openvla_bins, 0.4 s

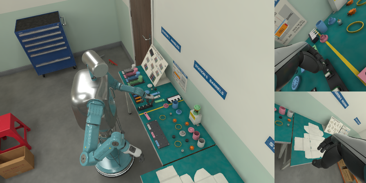R -4 423 1280, 8 70 71, 94 19 -29, 38, tips 15 20 125, 21 73 125, 4 73 125. L 130 118 1977, 8 70 71, -95 28 -17, 3, tips 15 -37 124, 20 -54 126, 5 -55 126. Base. Camera 1536, -7 -70 -71

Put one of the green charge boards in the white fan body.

128 128 128 128 128 128 101 128 128 128 128 128 128 128 128 128 114 94 128 128 128 128 1 128 128 128 128 128 128 128 128 128 128 128 128
